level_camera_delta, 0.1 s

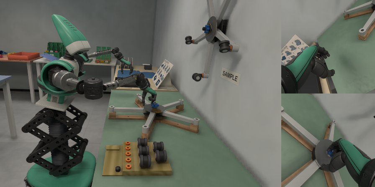R 82 475 1251, 0 100 1, 86 0 51, 34, tips 15 10 124, 16 75 125, 6 43 74, -10 41 66, -21 39 60. L -109 382 1756, 1 100 0, -100 1 2, 53, tips 15 -13 125, 21 -80 126, 4 -80 125, -13 -80 121, -28 -82 109. Base. Camera 590, 2 31 95, 100 -6 0

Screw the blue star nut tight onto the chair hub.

R513501499500487500510t500500500i498521499m500500500r500500499l500500500 L502501501500500500500t500500500i500500500m500500500r500500500l500500500
